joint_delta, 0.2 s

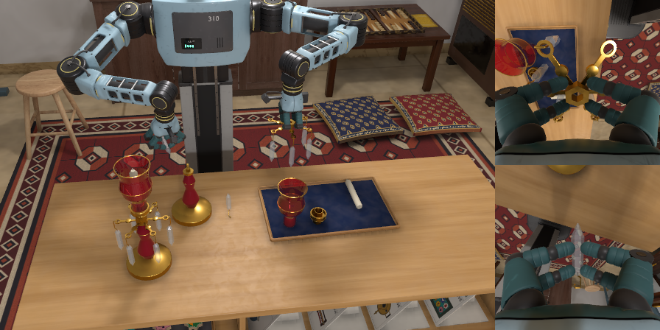R joints 66 41 -79 111 -98 101 -42, 371 -142 184, -23 -8 -97, 36 -93 0, 6, tips 19 -10 108, 19 11 108, -19 11 108, -19 -11 108. L joints 92 65 -93 117 -88 90 -127, 414 251 262, -5 0 -100, -100 -1 5, 21, tips 19 18 109, 19 -19 109, -19 -18 109, -19 18 109. Torso joints 733. Base. Camera 1660 -7 1118, -78 8 -62, 10 100 1

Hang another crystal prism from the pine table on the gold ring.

R514440497433594517641494t500501499i500496498m500498498r500503498 L501501501501501501500485t500491494i501512493m501513491r501488492 B500500500
